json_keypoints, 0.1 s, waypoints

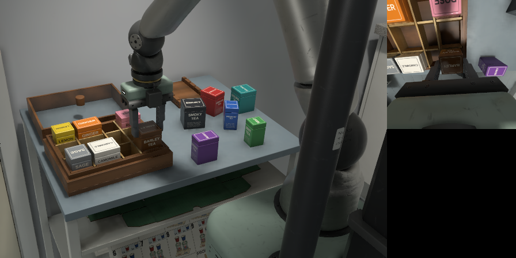R 411 198 98, 0 0 -100, 3 -100 0, 53. Base. Camera -416 553 620, 75 -44 -50, -48 -88 4
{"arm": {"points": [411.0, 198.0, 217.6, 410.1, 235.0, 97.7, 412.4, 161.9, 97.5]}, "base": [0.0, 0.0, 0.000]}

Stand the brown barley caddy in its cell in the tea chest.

{"arm": {"points": [411.2, 199.0, 203.6, 410.0, 229.5, 83.4, 412.6, 167.4, 83.7]}, "base": [0.0, 0.7, 0.000]}
